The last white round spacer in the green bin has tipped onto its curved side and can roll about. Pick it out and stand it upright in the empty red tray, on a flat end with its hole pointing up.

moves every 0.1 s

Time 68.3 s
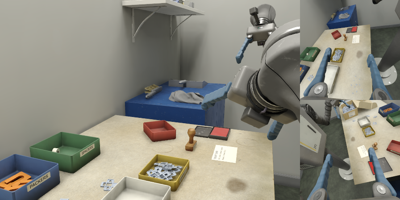C514 R592518488469560427413514548124e655549548 L540537379505550587589537474124e586565292

hold
L492499504
L480497511
L464496520498497499500
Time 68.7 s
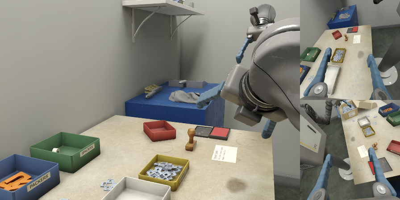C514 R592518488469560427413514548124e655549548 L536537381505550586589537473124e583564292

L450496529496492497500e454478504
L442497535494485495500e450475507
L439499537493479493500e451474511
L442501536492475493500e454474512
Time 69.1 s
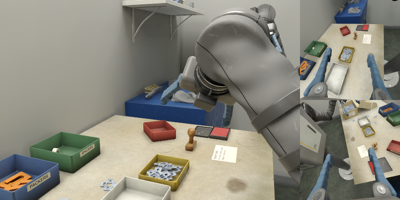C514 R592518488469561427413514548124e655549548 L518536393495557582595529486124e567556293

L446502534492474493489e457475515
L449504533493474494500e459478520
L451505532493475494474e459482526
L451508534494474494500e459487534
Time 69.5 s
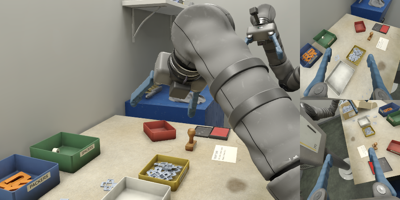C514 R592518488469561427413514548124e655549548 L501538404478565572597521511115e552547300

L449510536494473494460e458491543
L447513539495471495479e459494550
L445514541496470495483e461494554
L445517542498470495500e465489552
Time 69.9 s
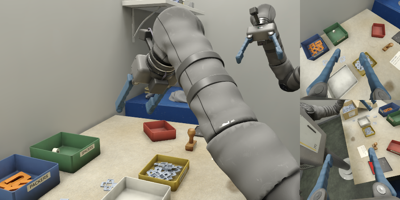C514 R592518488469561427413514548124e655549548 L483543417461572558590515541066e538545315

L445520542499470495486e468483548
L447522540501471495500e472479544
L450523537502472495494e476478541
L452526536503473495500e479479542
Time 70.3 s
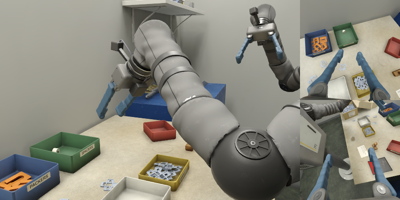C514 R592518488469561427413514548124e655549548 L465550430450575543573509568047e528538331

L452531536504472495500e481480547
L451536535504472494500e483481551
L452540533504474494500e486481555
L457539528503479495500e490483550
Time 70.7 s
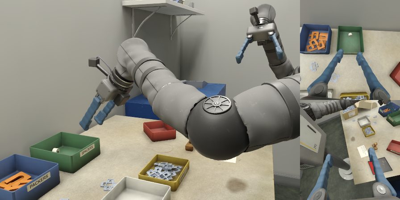C514 R592518488469561427413514548124e655549548 L449563441444578529548502587047e522531347

L464536522502486497500e494486541
L474528515501492499500e496490530
L482521510501496500500e498494519
L490513506
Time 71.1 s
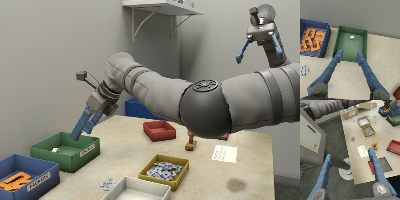C514 R592518488469561427413514548124e655549548 L440572446443579524539500592047e520527359

L495507503
hold
L500501501500500500500
hold
hold
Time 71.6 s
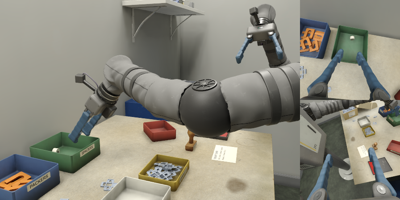C514 R592518488469560427413514548124e655549548 L439573447443579524539500592047e521527360

L499490501e498489500
L498482501e496480500
L494486501e496479502
L491501501e498487505
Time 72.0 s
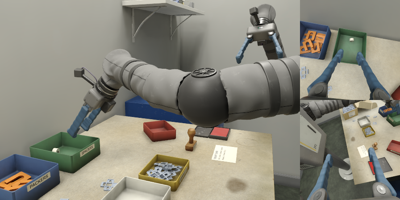C514 R592518488469560427413514548124e655549548 L438569447443579524539500592047e520523360

L491520501e500500507
L494531501
L497535500
L499533500
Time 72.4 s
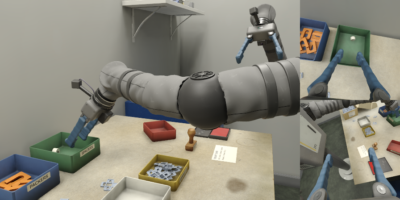C514 R592518488469560427413514548124e655549548 L436579447443579524539500592047e520524363

L499526500
L500517501
L502510499
L505504498
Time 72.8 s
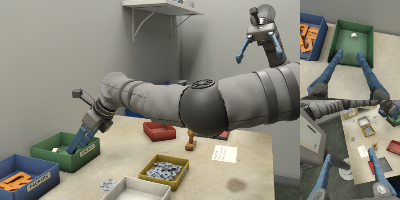C514 R592518488469560427413514548124e655549548 L436584447443579524539500592047e521528363

L510501495500500499500
L514501493
L517500491499500498500
L520501489499500498500
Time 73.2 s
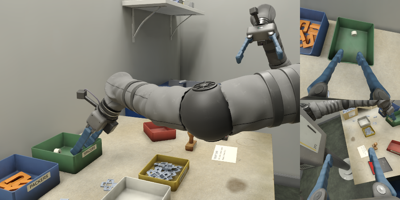C514 R592518488469560426413514548124e655549548 L441585445444579524539500592047e521528359

L519501490499500497500
L516501491
L510501495
hold
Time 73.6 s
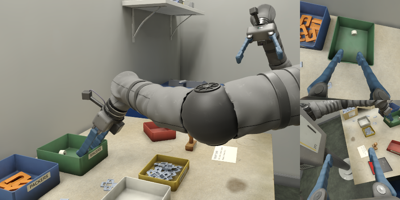C514 R592518488469560426413514548124e655549548 L446585442446581523539500592047e521528354

hold
hold
L490500506500497502500e499497511
L480500513501494506500e498494522
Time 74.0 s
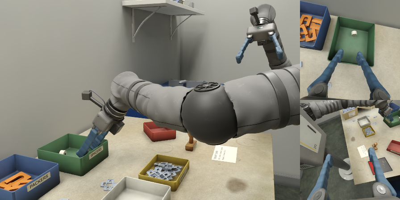C514 R592518488469560427413514548124e655549548 L444585443445580522538500593047e521528354

L470500519503490510500e498492533
L466502520504487513500e500493539
L462507519504486513500e502495546
L461511519504488512500e506498552
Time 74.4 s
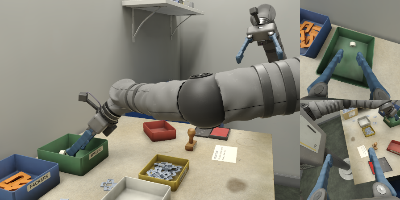C514 R592518488469561427413514548124e655549548 L433587450432571517524500597047e520525367

L463513516502492509500e509501552
L469513513501496505500e511503548
L478510508e510503537
L486506505e507502525
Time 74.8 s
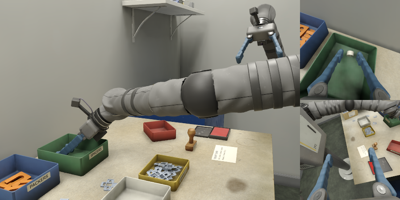C514 R592518488469561427413514548124e655549548 L423591454427567514519500598047e524526383

L492503503e504500514
L496502502500500501472e502499508
L498501501
L498501500
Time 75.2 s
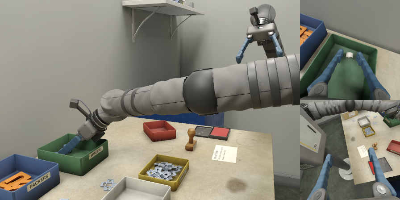C514 R592518488469560427413514548124e655549548 L421591454427567514519500598047e525526387

hold
hold
hold
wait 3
L502494500
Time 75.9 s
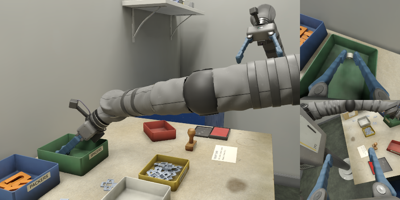C514 R592518488469560427413514548124e655549548 L421592454427567514519500598023e525526388

L505486500
L511472501501499499500
L519461503502497498500
L529452509506490495500
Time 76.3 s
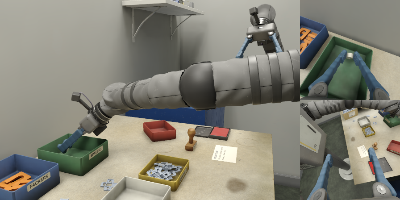C514 R592518488469560426413514548124e655549548 L424584455427567514518499598023e522520382

L539450514510482491500
L545455519515473486500
L548463523519467483500
L550471526521463481500
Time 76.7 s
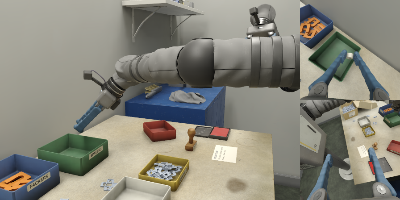C514 R592518488469560426413514548124e655549548 L438569460433574506491483598023e522509384

L551478529521462481500
L553483531521462481500
L553488532521462481500
L553492533521462481500
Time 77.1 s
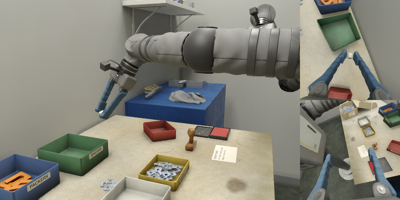C514 R592518488469560427413514548124e655549548 L455562470450586501445467577023e526504395

L553496535522462481500
L553500536522462481500
L552503536522462481500
L551507536521462482500
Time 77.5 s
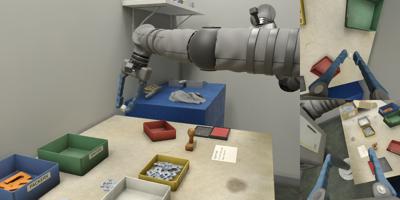C514 R592518488469560427413514548124e655549548 L473561482469595506412469535023e530504403

L550510537521462482500
L550515537521463482500
L549520537521464482500
L547527536519470485500
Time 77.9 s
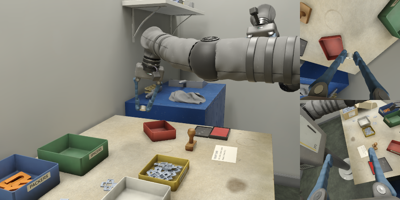C514 R592518488469560427413514548124e655549548 L490566495483597519402486488023e531511405

L543532533515476488500
L533534525509485492500
L523533517505492496500
L512527510
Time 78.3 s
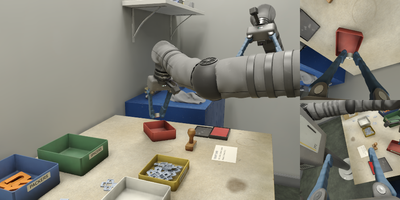C514 R592518488469560427413514548124e655549548 L503577504489595528406499465023e533523405

L506520504
L502511501
hold
hold
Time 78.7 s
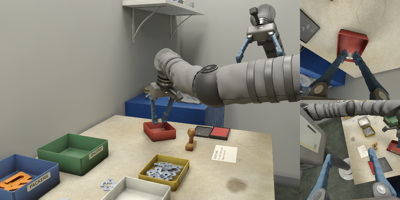C514 R592518488469560427413514548124e655549548 L504582505489595529407500464023e534526406

hold
L500507500
L500514500
L500521500
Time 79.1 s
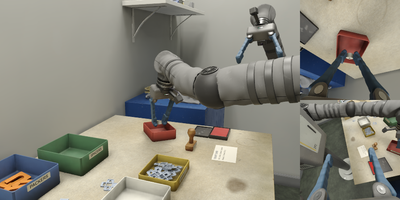C514 R592518488469560427413514548124e655549548 L504585505489595529406500465023e534527406

L500523500
L500520500
L500516500
L500511500
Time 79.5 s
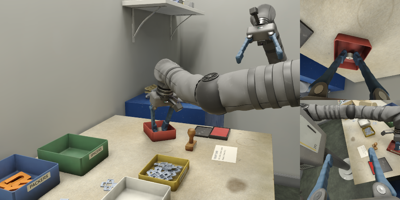C514 R592518488469560427413514548124e655549548 L504591505489595529407500465023e535531406

L500507501
hold
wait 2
L500500500500500500514
hold
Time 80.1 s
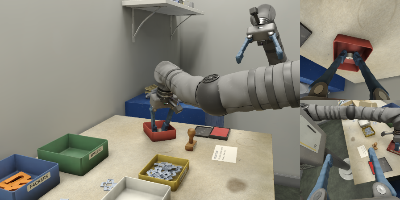C514 R592518488469560427413514548124e655549548 L504593505489595529406500465023e536532406

hold
hold
hold
hold
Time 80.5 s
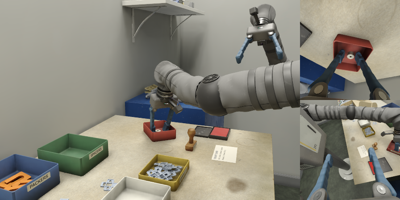C514 R592518488469560427413514548124e655549548 L504593505489595529406500465037e536532406

L500499499
L501490498
L501478496
L502463495500500500503
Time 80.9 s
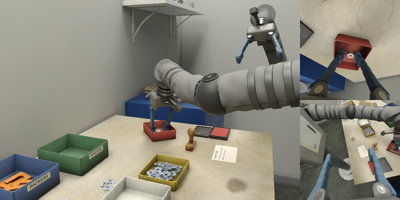C514 R592518488469560427413514548124e655549548 L504590505489595529406500465037e535531405

L502453494500500500540
L502448493500500499540
L503447494500500499540
L502452494500500500540
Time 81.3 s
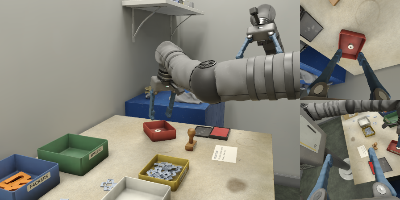C514 R592518488469560426413514548124e655549548 L505573503489595529407500464069e531522402

L502461495499500500540
L502476497499500500540
L501489499499500500540
L500497500500500500540
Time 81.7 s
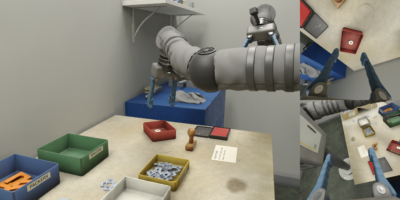C514 R592518488469560426413514548124e655549548 L506563501489595529407500464081e530516402

L500500500500500500540
L500500500500500500521
hold
hold
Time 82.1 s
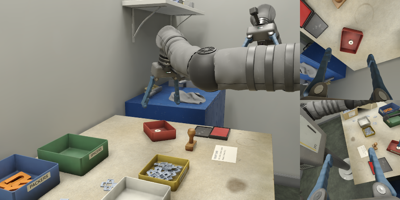C514 R592518488469560427413514548124e655549548 L506563501489595529407499464124e530516402

hold
hold
hold
hold
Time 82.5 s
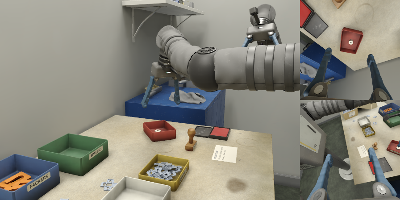C514 R592518488469560427413514548124e655549548 L506563501489595529407499464124e530516402

hold
hold
hold
hold
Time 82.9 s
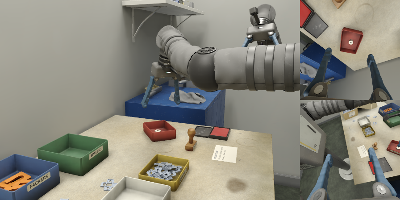C514 R592518488469560427413514548124e655549548 L506563501489595529407499464124e530516402

done
